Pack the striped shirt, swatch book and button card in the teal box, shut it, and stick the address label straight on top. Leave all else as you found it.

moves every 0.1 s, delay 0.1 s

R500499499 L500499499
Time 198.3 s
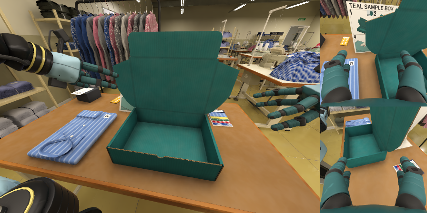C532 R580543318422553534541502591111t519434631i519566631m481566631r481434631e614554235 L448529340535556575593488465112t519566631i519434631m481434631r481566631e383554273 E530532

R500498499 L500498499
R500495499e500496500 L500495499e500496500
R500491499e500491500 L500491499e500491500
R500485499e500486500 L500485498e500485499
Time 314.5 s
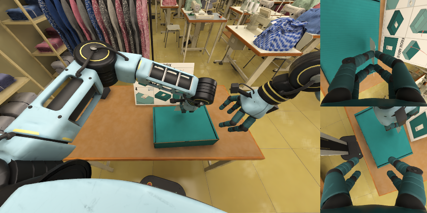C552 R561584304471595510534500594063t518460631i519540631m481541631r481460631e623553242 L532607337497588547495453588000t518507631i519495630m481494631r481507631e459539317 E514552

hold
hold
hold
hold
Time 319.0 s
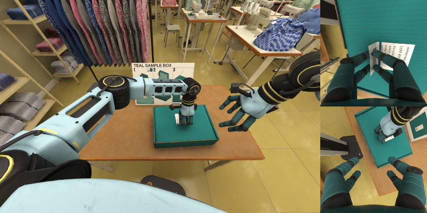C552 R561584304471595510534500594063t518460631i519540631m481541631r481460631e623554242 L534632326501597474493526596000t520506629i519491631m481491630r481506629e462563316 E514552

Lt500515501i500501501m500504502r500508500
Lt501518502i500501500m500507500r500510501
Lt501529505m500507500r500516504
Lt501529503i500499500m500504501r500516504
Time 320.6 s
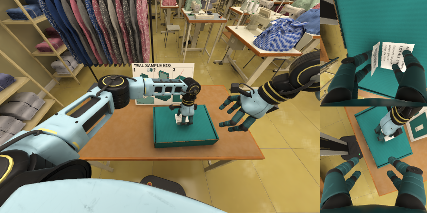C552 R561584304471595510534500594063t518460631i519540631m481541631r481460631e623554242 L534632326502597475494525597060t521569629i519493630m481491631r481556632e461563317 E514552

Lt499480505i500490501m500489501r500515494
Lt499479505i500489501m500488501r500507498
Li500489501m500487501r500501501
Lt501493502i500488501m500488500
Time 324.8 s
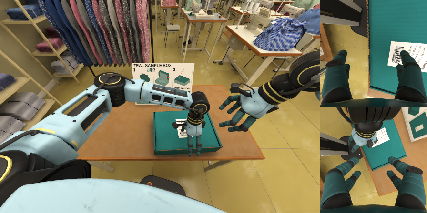C552 R561584304471595510534500594063t518460631i519540631m481541631r481460631e623553242 L535628298501597474493526596112t518566631i519433632m481433631r481565631e459562317 E514552

L499512492
L499511495
L499507498
L499504499
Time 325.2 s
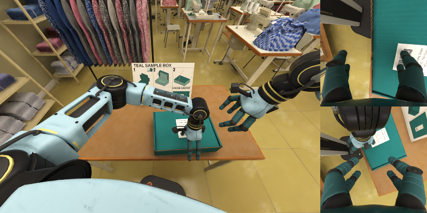C552 R561584304471595510534500594063t518460631i519540631m481541631r481460631e623554242 L535632295501597474493526596112t518566631i519433632m481433631r481566631e460564317 E514552

hold
hold
L499503498
L499502496t500499501
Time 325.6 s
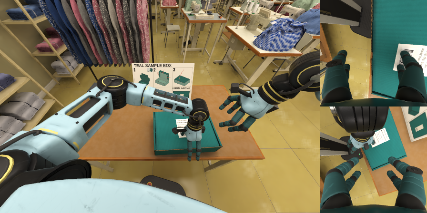C552 R561584304471595510534500594063t518460631i519540631m481541631r481460631e623554242 L536632296502597476493524597112t518566631i519433632m481433631r481566631e460564317 E514552

L499500495
L499496496
L499486498501500500500
L496476503505500500500
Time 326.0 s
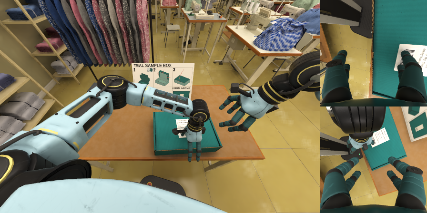C552 R561584304471595510534500594063t518460631i519540631m481541631r481460631e623554242 L536632294501597476493525597112t518567631i519433632m481433631r481567631e460564317 E514552

L483470511509500499500
L467470519512500499500
L452474526513500499500t500500499
L443480530514500500500
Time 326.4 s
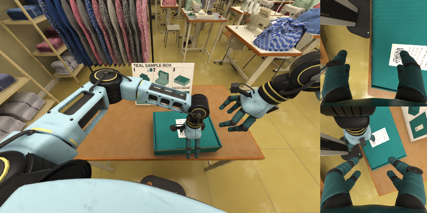C552 R561584304470595510534500594063t518460631i519540631m481541631r481460631e623554242 L531624298502599484493516598112t518566632i519433632m481433631r481566631e455557319 E514552

L438483532513500501500e441477501
L438483533513500501500t500501500e441477495
Re500498500 L439480533514500502500
L440478533514500502500e442483486
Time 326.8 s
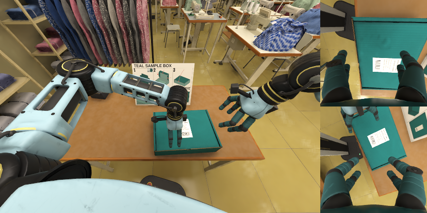C552 R561584304470595510534500594063t518460631i519540631m481541631r481460631e624554241 L512618309503600500493500600112t518566631i519433632m481433631r481566631e436550319 E514552

L440477533515500503500e445487482
L441481531515500503500e447492478
L448485526513500504500
L459489519511500503500
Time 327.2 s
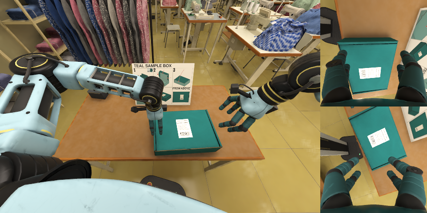C552 R561584304470595510534500594063t518460631i519540631m481541631r481460631e624554241 L492610321502599517493483598112t518566631i519433632m481433631r481566631e416545314 E514552

L475494511
L488497505
hold
hold
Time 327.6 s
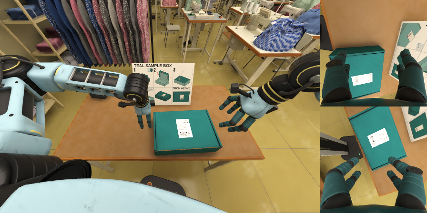C552 R562584304471595510534500594063t518460631i519540631m481541631r481460631e624554242 L482607326500597526494474596112t518566631i519433632m481433631r481566631e407544309 E514552

hold
hold
hold
hold
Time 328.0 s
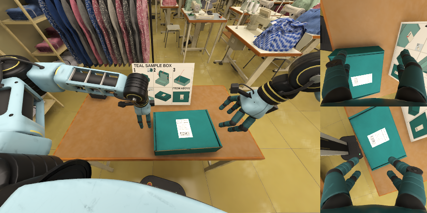C552 R561584304471595510534500594063t518460631i519540631m481541631r481460631e624554241 L482607326499596526494474596112t518566631i519433632m481433631r481566631e406544309 E514552

L500500499
hold
hold
hold
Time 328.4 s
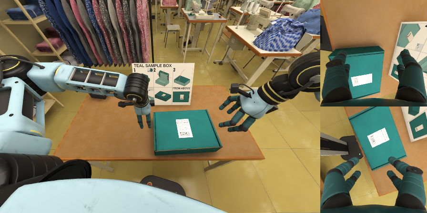C552 R561584304471595510534500594063t518460631i519540631m481541631r481460631e624554241 L482608326499596526494474596112t518566631i519433632m481433631r481566631e407544309 E514552

hold
hold
hold
hold
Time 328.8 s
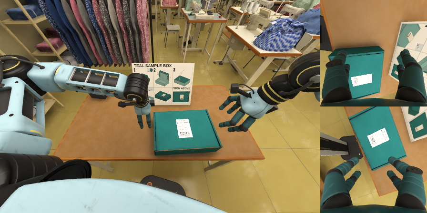C552 R561584304471595510534500594063t518460631i519540631m481541631r481460631e624554241 L482608326499596526494474596112t518566631i519433632m481433631r481566631e407544309 E514552

done
